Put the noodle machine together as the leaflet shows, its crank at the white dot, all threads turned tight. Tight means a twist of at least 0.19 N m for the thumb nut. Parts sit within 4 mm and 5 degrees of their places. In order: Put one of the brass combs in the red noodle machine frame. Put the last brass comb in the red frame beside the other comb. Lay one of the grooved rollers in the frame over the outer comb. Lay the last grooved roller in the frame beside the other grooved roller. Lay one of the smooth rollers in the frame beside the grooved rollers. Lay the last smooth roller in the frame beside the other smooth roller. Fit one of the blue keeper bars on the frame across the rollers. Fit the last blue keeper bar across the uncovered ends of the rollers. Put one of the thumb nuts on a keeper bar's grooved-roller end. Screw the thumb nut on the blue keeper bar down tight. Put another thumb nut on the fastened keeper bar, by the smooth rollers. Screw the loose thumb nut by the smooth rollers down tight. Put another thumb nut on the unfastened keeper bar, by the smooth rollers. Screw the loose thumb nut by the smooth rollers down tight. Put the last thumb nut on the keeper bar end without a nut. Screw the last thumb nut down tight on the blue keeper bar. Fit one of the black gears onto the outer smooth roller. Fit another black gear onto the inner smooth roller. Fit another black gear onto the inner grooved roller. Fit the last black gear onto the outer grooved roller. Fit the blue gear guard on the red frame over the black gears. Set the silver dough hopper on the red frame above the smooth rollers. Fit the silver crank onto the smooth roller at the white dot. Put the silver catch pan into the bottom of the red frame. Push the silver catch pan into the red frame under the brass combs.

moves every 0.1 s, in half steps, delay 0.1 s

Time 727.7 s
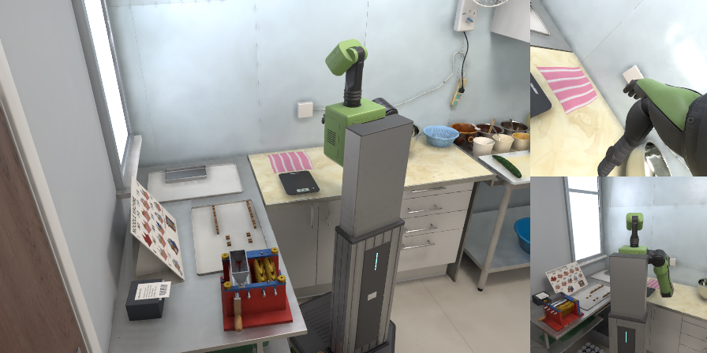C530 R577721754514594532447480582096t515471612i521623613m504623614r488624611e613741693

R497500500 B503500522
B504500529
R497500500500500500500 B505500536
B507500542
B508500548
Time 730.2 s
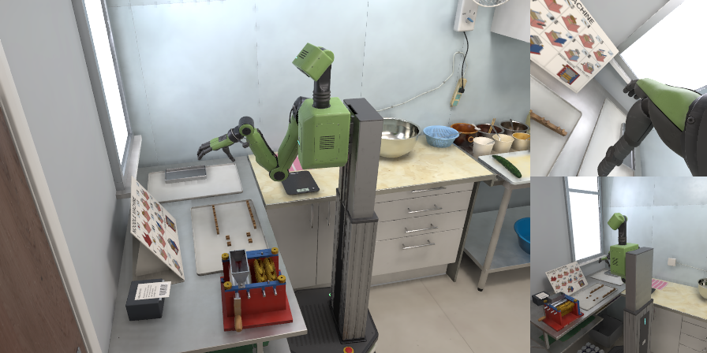C530 R434721673475594524405480478096t515470612i521623613m504623614r488624611e503741687

B508501549
R500500500 B507501543
B505501537
B504501530
B503501522
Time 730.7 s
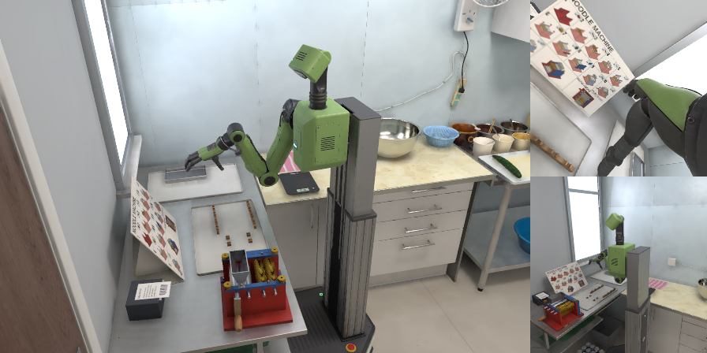C530 R426721652471594520409480463096t515470612i521623613m504623614r488624611e492741677

R501500501 B503501515
B501501508
hold
hold
R503498500
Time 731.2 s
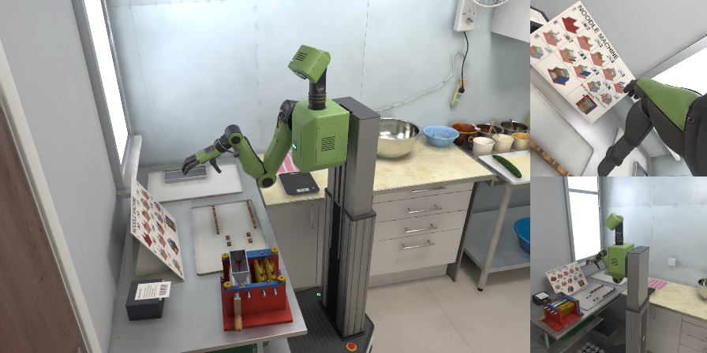C530 R425721649471594519410480461096t515470612i521623613m504623614r488624611e491741675

hold
hold
R485506516503508497500 B500500500
R472510537504516493500
R454516559507524490500
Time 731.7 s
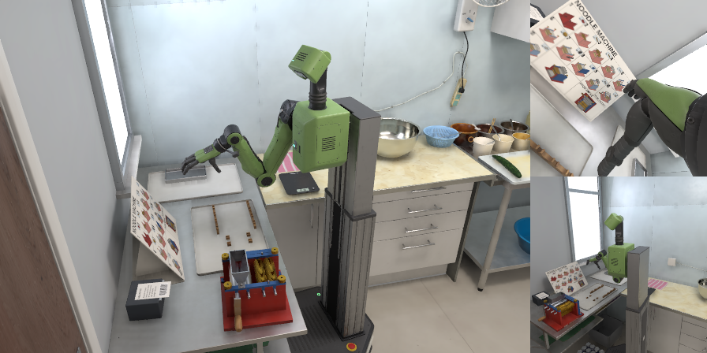C530 R422722652474594522408483466096t515470612i521623613m504623614r488624611e489739679

R441520574508532488500
R436520587508538488500
R437520591505542487500
R440518597502544490500
R441516601502546493500
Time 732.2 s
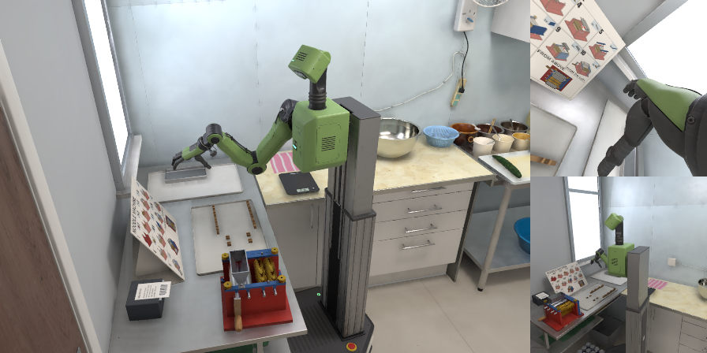C530 R407728675496595532400495500096t515470612i521623613m504623614r488624611e478730693

R445512606500548494500
R450510607499550496500
R454510609496550498500
R458510610496550501500
R462506612496550504500
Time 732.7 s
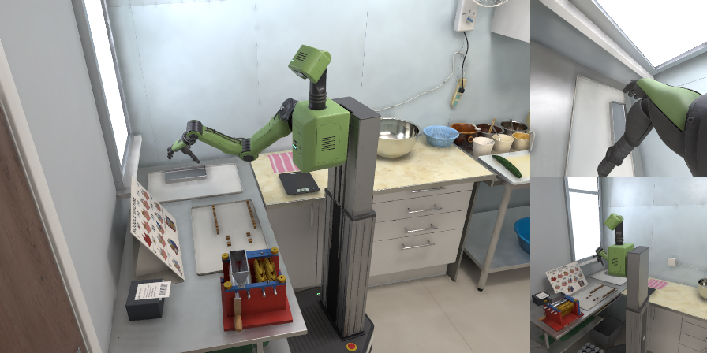C530 R394731704514595527411500545096t515470612i521623613m504623614r488624611e471718703

R466504613494552505500
R471504615493552510500
R476502615492552512500
R480500617492554515500
R486498614491554519500
